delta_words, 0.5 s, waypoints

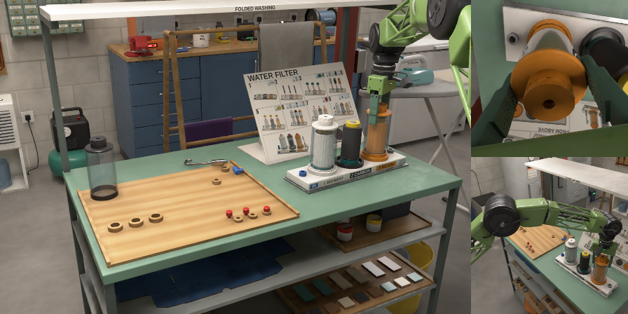R 434 437 1381, 0 100 0, -61 0 -79, 73. Base. Camera 592, 0 38 93, 100 0 0

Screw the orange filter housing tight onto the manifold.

R right 0 cw 17 open 12
